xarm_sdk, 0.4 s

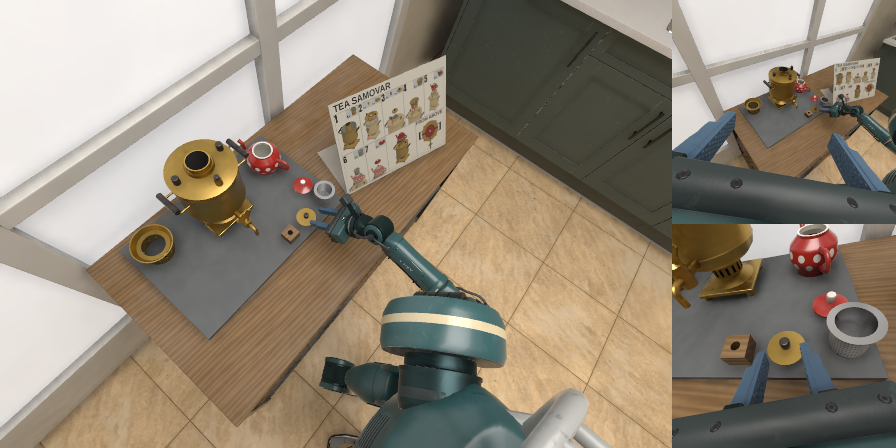R 287 -542 67, 78 -28 -56, -34 -94 0, 38. L 378 44 572, 29 -83 -48, -96 -26 -12, 110. Base. Camera 240 -121 971, -1 -41 -91, -98 -16 8
right.set_servo_cartesian([287.4, -541.5, 67.3, 179.9, -56.3, -19.8])
right.set_gripper_position(294)
left.set_servo_cartesian([377.7, 44.3, 571.6, -165.9, -60.5, -87.1])
left.set_gripper_position(850)
base.move(0.0, 0.0, 0.0)

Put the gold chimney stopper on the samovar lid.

right.set_servo_cartesian([319.2, -553.0, 45.0, 180.7, -56.0, -20.4])
left.set_servo_cartesian([377.8, 44.3, 571.6, -165.9, -60.5, -87.1])
